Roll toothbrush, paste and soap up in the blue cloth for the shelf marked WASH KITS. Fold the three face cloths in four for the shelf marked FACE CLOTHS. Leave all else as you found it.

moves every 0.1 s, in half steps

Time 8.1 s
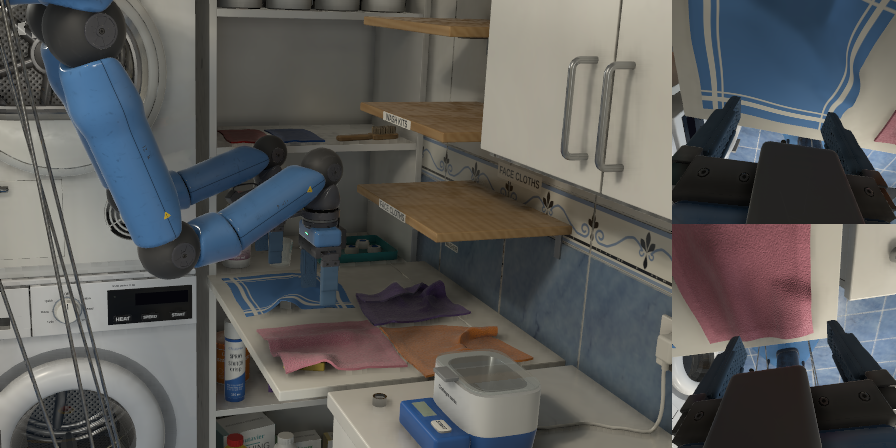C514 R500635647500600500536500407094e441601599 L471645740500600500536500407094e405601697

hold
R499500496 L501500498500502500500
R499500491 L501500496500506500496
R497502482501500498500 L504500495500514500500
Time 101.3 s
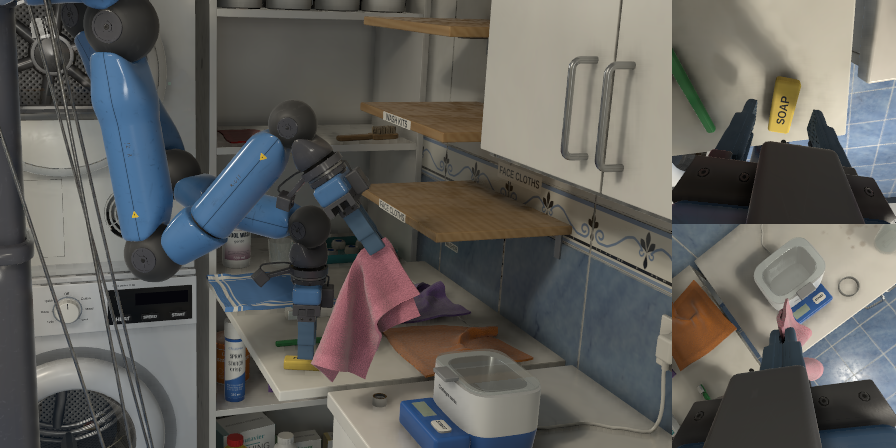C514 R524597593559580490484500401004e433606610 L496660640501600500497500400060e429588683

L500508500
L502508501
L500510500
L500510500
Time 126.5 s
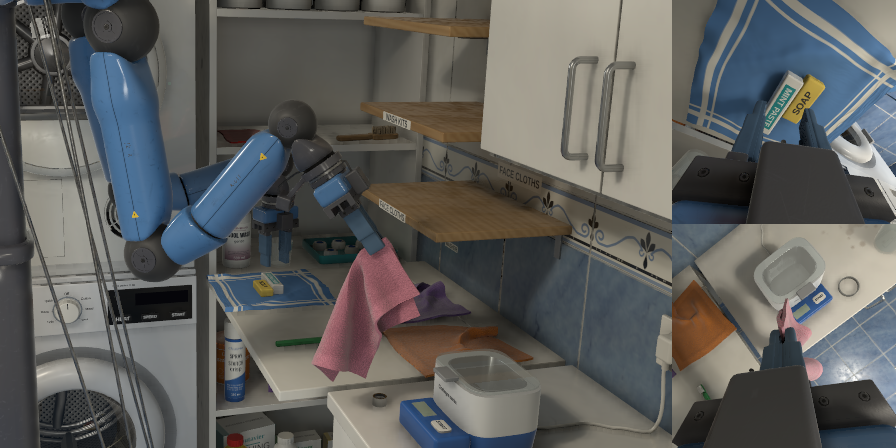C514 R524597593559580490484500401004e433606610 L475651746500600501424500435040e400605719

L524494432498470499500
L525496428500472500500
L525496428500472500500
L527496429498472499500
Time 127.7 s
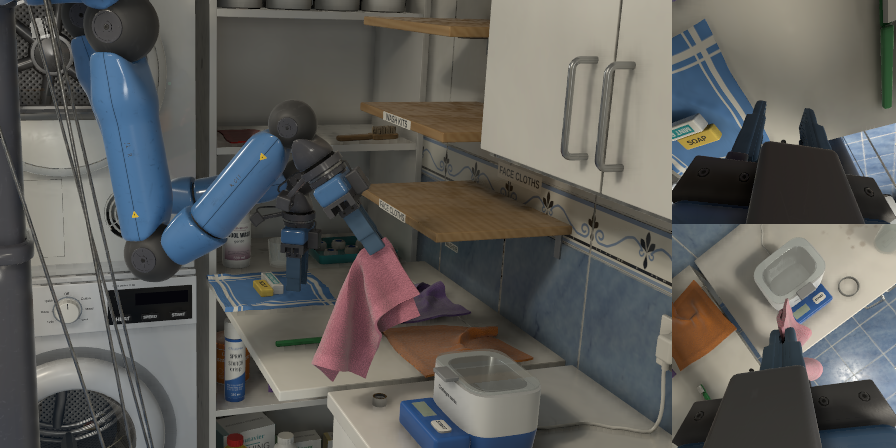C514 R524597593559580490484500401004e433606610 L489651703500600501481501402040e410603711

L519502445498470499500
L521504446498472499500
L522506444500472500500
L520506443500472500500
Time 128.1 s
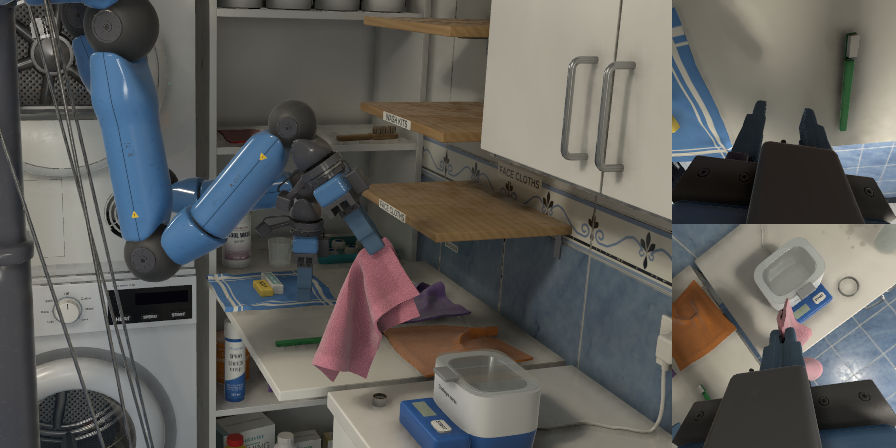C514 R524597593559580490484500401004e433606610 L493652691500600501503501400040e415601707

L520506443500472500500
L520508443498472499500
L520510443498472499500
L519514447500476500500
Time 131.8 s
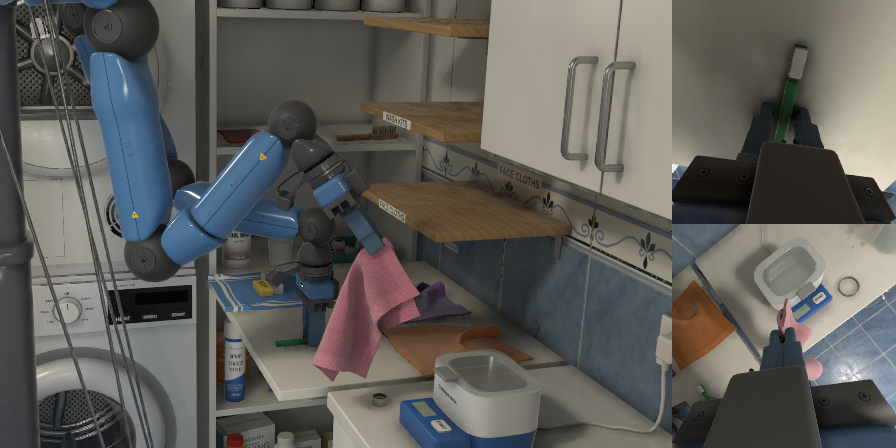C514 R524597593559580490484500401004e433606610 L498668671500600501532501405025e424596698

hold
L500498500500500500497
hold
L500500500500500500497
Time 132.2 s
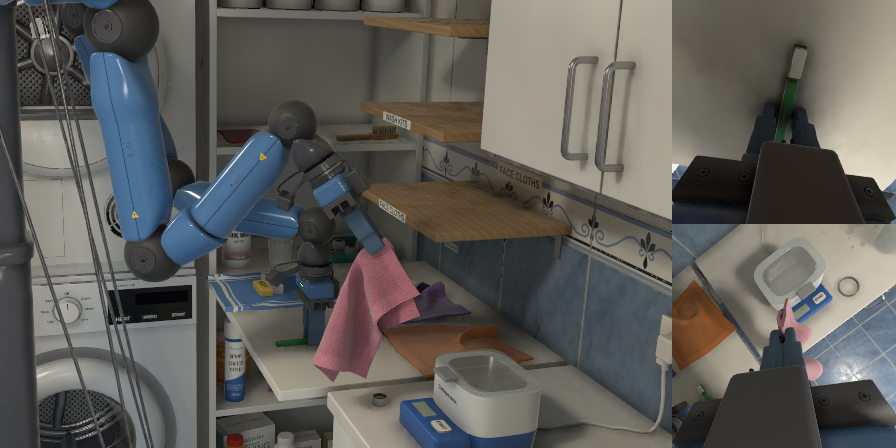C514 R524597593559580490484500401004e433606610 L498667671500600501532501405019e424596698

hold
L500500500500500500497
hold
L498500499500500500497
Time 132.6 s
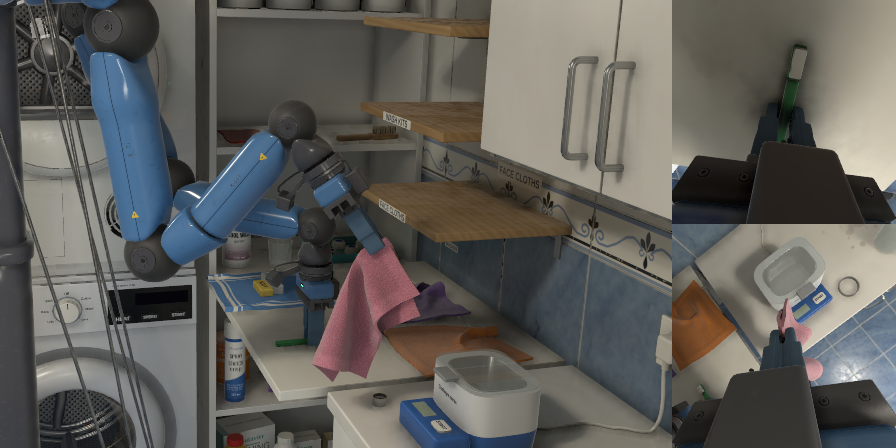C514 R524597593559580490484500401004e433606610 L498667671500600501532501405013e424596698

hold
L500500500500500500497
hold
L500500500500500500497
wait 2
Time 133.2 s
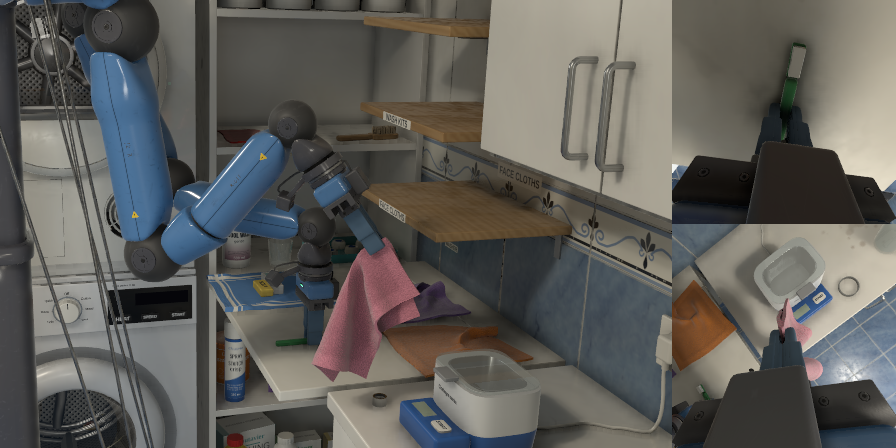C514 R524597593559580490484500401004e433606610 L498668671500600501532501405011e424596698

hold
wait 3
L499486502500502500500
L498470506500504500500
L496454511500508500500
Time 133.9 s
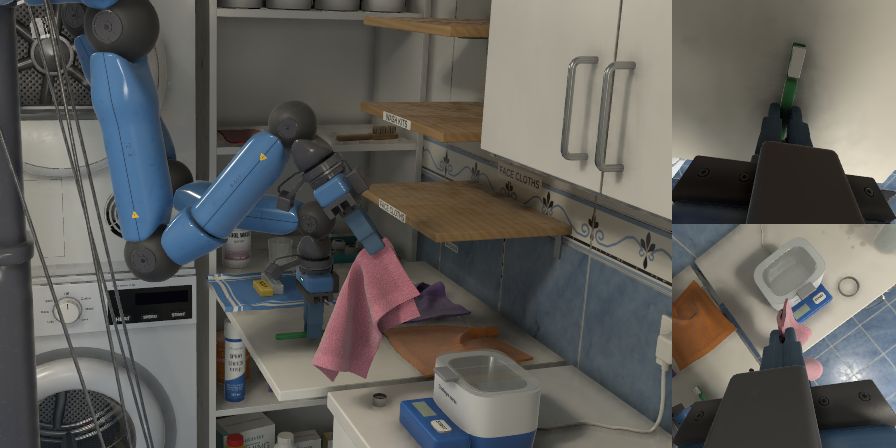C514 R524597593559580490484500401004e433606610 L498663671500600501530501405011e423596698

L495448517500512500500
L492458525500516500500
L490476531500522500500
L487486534500526500500
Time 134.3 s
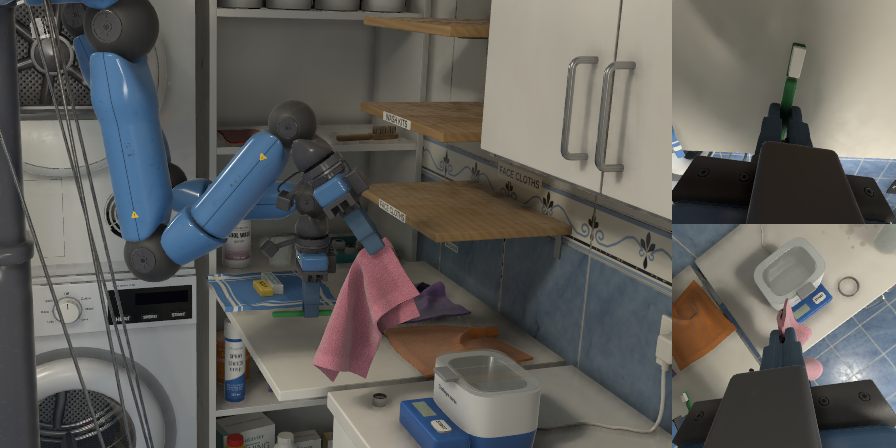C514 R524597593559580490484500401004e433606610 L496655677501600500516500401011e420598701

L486490538500528500500
L484490543500528500500
L483492547500528500500
L482492551502528501500
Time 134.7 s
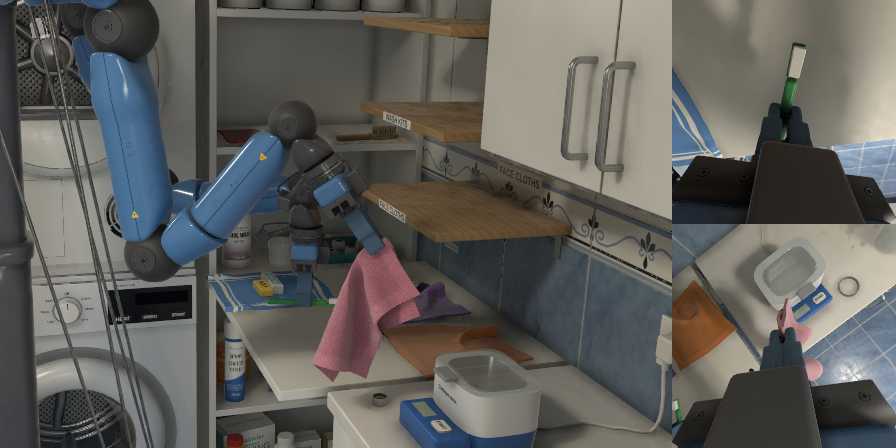C514 R524597593559580490484500401004e433606610 L493653687501600500494500400011e415601705

L482494551502528501500
L481494553500528500500
L481494555499528502500
L480496557501528503500
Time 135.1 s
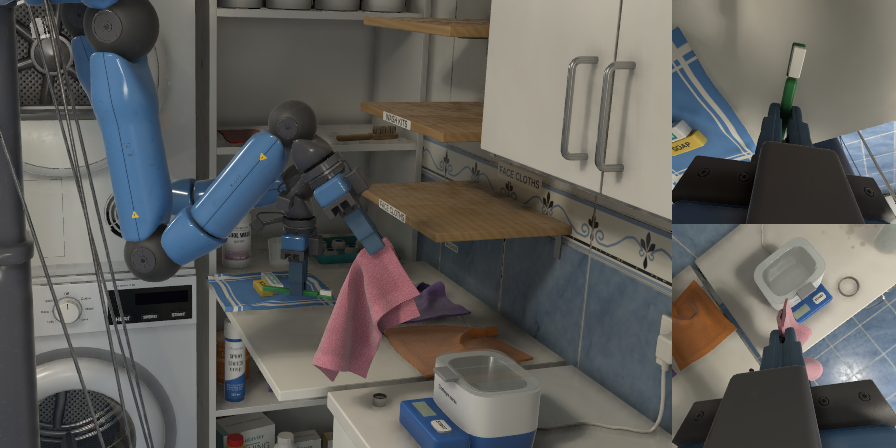C514 R524597593559580490484500401004e433606610 L489652698500600500475500403011e411603709

L481498555502528501500
L481498555500528500500
L481498553500528500500
L482498551500528500500
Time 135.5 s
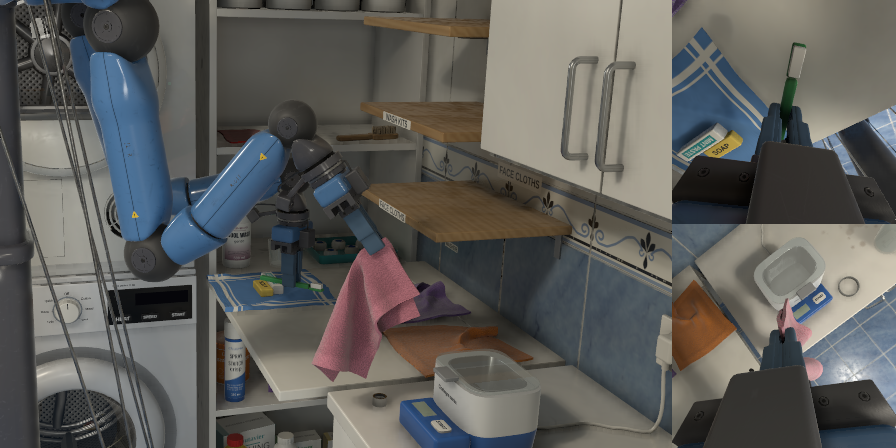C514 R524597593559580490484500401004e433606610 L485651711500600500453500412011e406604712

L482500549502526501500
L482500549502526501500
L482500549500528500500
L482500549500528500500
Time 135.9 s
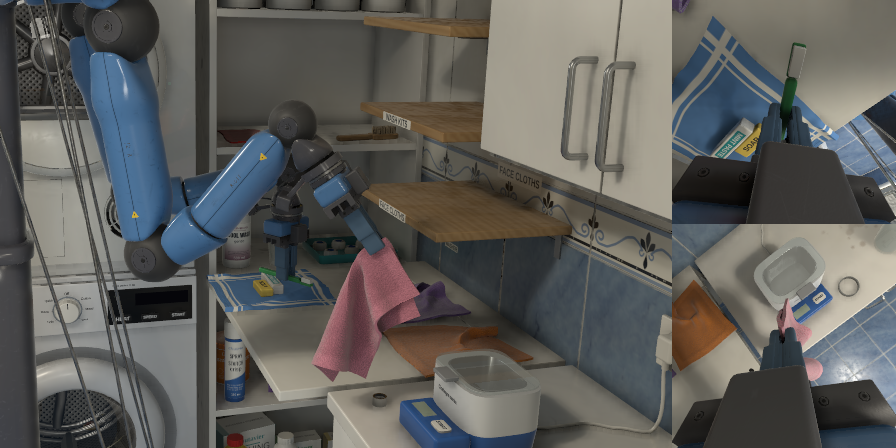C514 R524597593559580490484500401004e433606610 L481651722500600500435500424011e403605715

L484502550500528500500
L484502550502528501500
L484502550502528501500
L482504549500528500500
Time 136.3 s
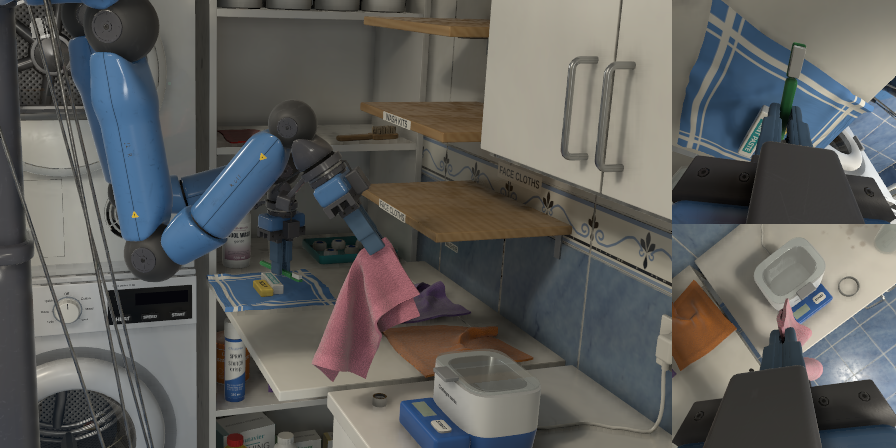C514 R524597593559580490484500401004e433606610 L478652732500600500422500437011e401605716

L482504549500528500500
L483504547500528500500
L484506545502528501500
L485510541502524501500
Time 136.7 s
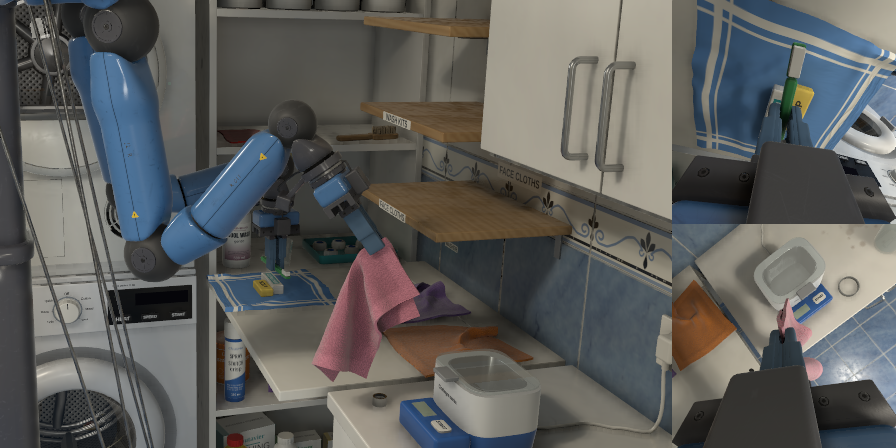C514 R524597593559580490484500401004e433606610 L474653744500600500409500458011e399605718

L487514536500522500500
L490518526501516498500
L493520517500508500500
L497514510
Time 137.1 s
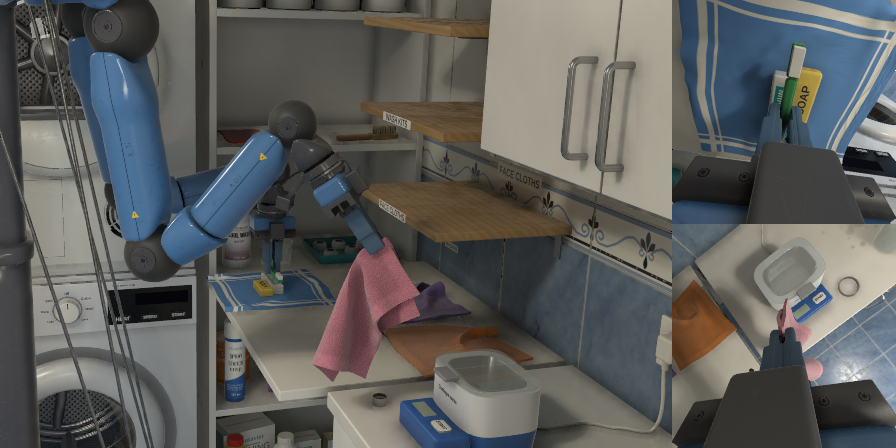C514 R524597593559580490484500401004e433606610 L472657749500600500406500467011e398605719

hold
L500500500503500499500
hold
L498500499500500500500
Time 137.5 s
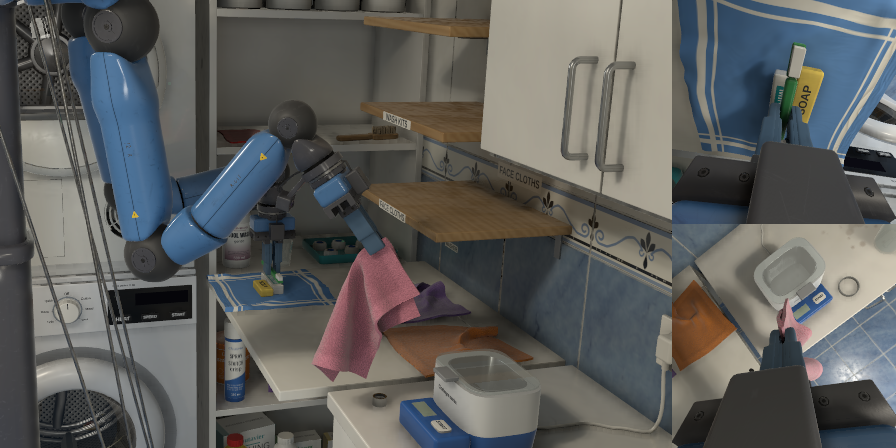C514 R524597593559580490484500401004e433606610 L472658749500600501406501467011e398606719

hold
L497500497
L494500494
L492502493
L491504495
